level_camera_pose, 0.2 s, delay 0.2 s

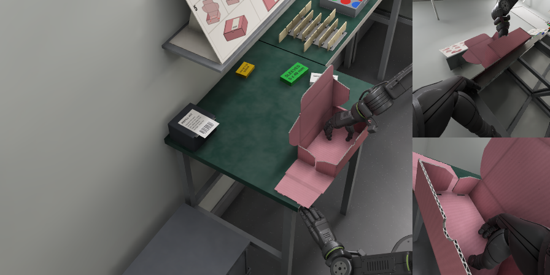R 325 1419 1185, 0 100 0, -97 0 22, 44, tips 12 11 105, 18 67 105, 3 68 105, -11 68 102, -23 70 92. L 219 1494 915, -27 67 69, 25 74 -62, 81, tips 13 11 103, 18 -90 104, 3 -90 105, -10 -89 102, -23 -87 86. Base. Camera 2234, -6 76 65, 100 8 0
R581855546500600500403500522044t500500500i500500500m500500500r500500500l500500500 L555874479473567569525574438081t500500500i500500500m500500500r500500500l500500500 B500500500

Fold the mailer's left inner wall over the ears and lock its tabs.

R582857547500600500403500522046t498499500m501500501r500499500 L554865479476565572523576439055t500482502i500517502m500515500r500513499l500514506
